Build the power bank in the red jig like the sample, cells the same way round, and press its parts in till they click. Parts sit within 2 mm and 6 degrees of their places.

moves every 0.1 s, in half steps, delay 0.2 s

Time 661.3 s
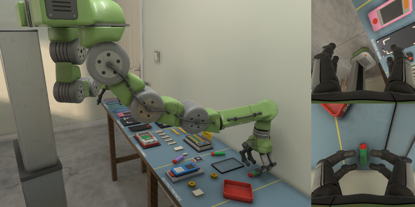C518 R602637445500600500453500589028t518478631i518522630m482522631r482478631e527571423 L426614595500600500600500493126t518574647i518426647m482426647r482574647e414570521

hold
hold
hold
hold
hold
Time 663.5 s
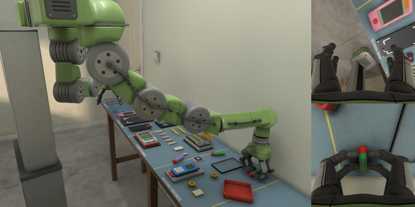C518 R602645446500600500453500589017t518484631i518517630m482516631r482484631e529571424 L426614595500600500600500493126t518574647i518426647m482426647r482574647e414570521

Rt500504500i500498501m500500499r500500499
Rt500501498i500497498m500496497r500504497
Rt500503497i500493496m500492495r500508495
Rt500505496i500489493m500488494r500512494
hold
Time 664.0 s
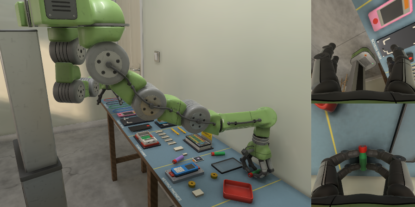C518 R602645446500600500453500589012t518485631i518514631m482514631r482486631e529571424 L426614595500600500600500493126t518574647i518426647m482426647r482574647e414570521

R499496499
R496476499500498500500
R493452502500496500500
R477444514499484499500m500489494
R459450525500470500500
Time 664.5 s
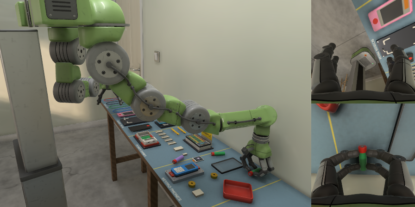C518 R602643446500600500453500588012t518485630i518514631m482514631r482485631e528571424 L426614595500600500600500493126t518574647i518426647m482426647r482574647e414570521

R448470531500464500500
R446486535500460500500
R445498537499460501500
R448500536500460503500
R446500535501462501500
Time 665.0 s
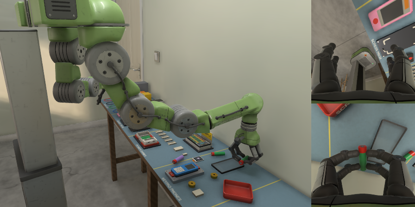C518 R591633454501600500430501571012t518485630i518514631m482514631r482485631e519576426 L426614595500600500600500493126t518574647i518426647m482426647r482574647e414570521

R448498534500462500500
R446498535500460500500
R446498535501460501500
R446500535499462501500
R448500534499462501500
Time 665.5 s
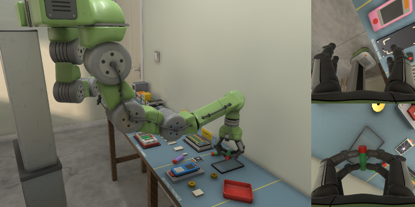C518 R577633464501600500409501541012t518485630i518514631m482514631r482485631e509580428 L426614595500600500600500493126t518574647i518426647m482426647r482574647e414570521

R448498534501462501500
R448498534501462501500
R446498535500460500500
R446498535500460500500
R448498534500462500500
